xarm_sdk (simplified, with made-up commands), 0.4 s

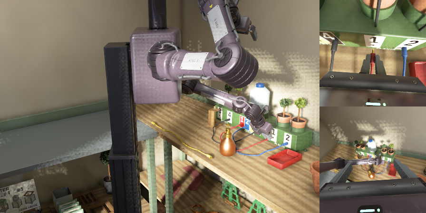R 365 -26 622, 43 75 -50, 83 -55 -11, 110. L 617 284 50, 51 30 -81, 50 -87 0, 12. Base. Camera 49 -1255 758, 0 95 -32, 100 -1 -4
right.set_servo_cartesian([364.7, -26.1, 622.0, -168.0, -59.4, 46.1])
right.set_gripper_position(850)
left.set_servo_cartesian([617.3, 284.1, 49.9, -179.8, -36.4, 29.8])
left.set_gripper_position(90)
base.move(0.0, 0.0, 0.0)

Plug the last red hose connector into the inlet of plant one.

right.set_servo_cartesian([363.7, -25.6, 622.3, -167.9, -59.5, 46.2])
left.set_servo_cartesian([619.0, 286.0, 49.2, -179.7, -36.8, 29.8])
left.set_gripper_position(0)
base.move(-0.2, -0.1, 0.0)
